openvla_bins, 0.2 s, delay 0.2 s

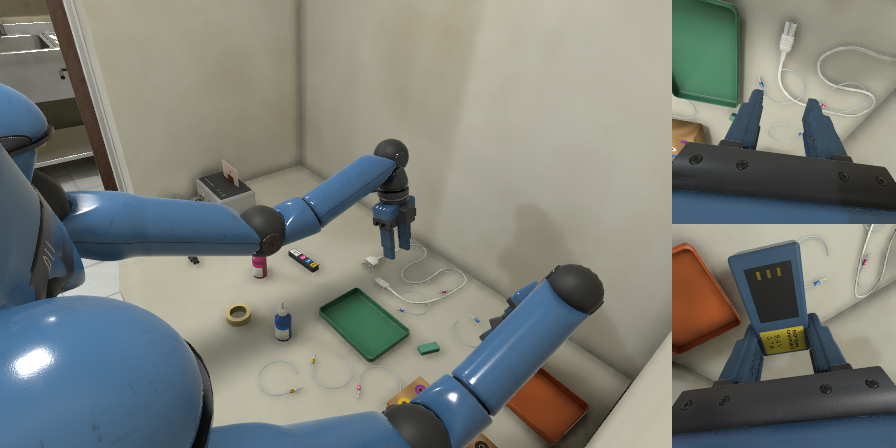R 354 198 796, 5 46 89, -48 -77 42, 47. L 143 58 970, 12 90 41, 74 -36 57, 44. Base. Camera 721, 4 -82 -57

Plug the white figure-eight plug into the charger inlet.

128 128 128 128 128 128 101 126 143 139 128 128 129 119 128 128 128
